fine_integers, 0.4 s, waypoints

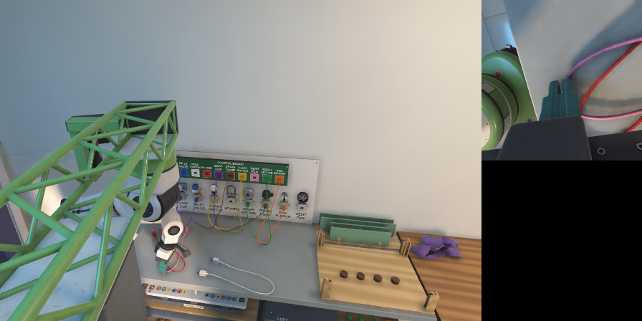R 547 71 18, -2 26 -97, 97 -24 -9, 2. Base. Camera -387 -212 930, 91 -4 -42, -4 -100 0
54725,7133,1820,-23065,-17826,-2057,246,0,0,0

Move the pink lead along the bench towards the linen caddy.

57381,7033,16874,-23737,-16521,235,0,11,-4,-1
